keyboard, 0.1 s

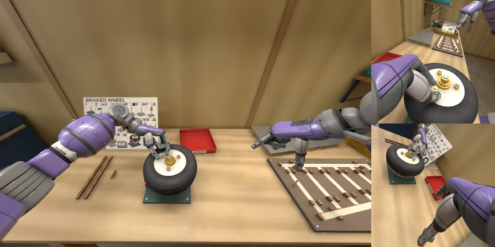R 266 288 251, 0 100 0, -71 0 71, 71, tips 15 -12 123, 15 105 124, 6 44 81, -10 40 66. L -90 367 326, 34 73 -59, -87 0 -49, 10, tips 16 -30 124, 15 -64 126, 6 -44 74, -10 -40 66. Base. Head 0 34. Camera 1358, 0 56 83, 100 0 0

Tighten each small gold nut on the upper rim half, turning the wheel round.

R> middle 0 0 -2 L> z3 index 0 0 1
